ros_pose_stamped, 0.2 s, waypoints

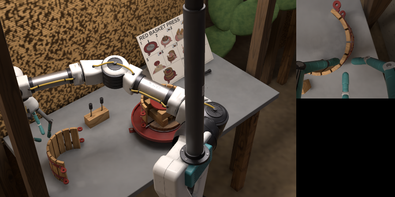R 656 22 163, -20 -9 -98, 89 40 -22, 30, tips 0 -21 200, 18 10 199, -19 10 200. Base. Camera -368 790 1422, 42 -62 -66, -84 -55 -1
pose: {position: {x: 0.6562, y: 0.0216, z: 0.1627}, orientation: {x: -0.539, y: -0.835, z: 0.093, w: 0.061}}
gripper: {position: 0.0297}
thumb: {thumb_x: 0.0000, thumb_y: -0.0213, thumb_z: 0.1997}
index: {index_x: 0.0184, index_y: 0.0105, index_z: 0.1995}
middle: {middle_x: -0.0186, middle_y: 0.0104, middle_z: 0.1998}
base: {forward: 0.0000, left: 0.0000, turn_left: 0.000}

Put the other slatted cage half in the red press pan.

pose: {position: {x: 0.6506, y: 0.0192, z: 0.1376}, orientation: {x: -0.539, y: -0.835, z: 0.093, w: 0.061}}
gripper: {position: 0.0298}
thumb: {thumb_x: 0.0000, thumb_y: -0.0217, thumb_z: 0.2000}
index: {index_x: 0.0187, index_y: 0.0106, index_z: 0.1998}
middle: {middle_x: -0.0190, middle_y: 0.0108, middle_z: 0.2000}
base: {forward: 0.0000, left: 0.0001, turn_left: 0.000}
